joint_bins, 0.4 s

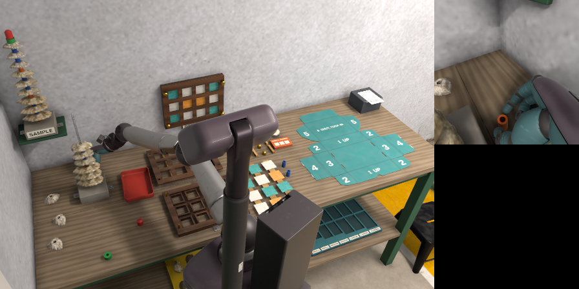R joints 13 82 50 32 -4 50 -19, 796 152 29, -20 55 -81, 94 34 0, 13, tips 15 28 124, 15 67 125, 6 43 74, -10 40 66, -21 39 59. Torso joints 620. Base. Camera -425 540 1152, 57 -52 -64, -67 -74 1

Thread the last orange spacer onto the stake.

128 128 128 128 128 128 128 23 128 128 128 128 128 128 128 128 128 128 128 128 128 128 128 128 128 128 128
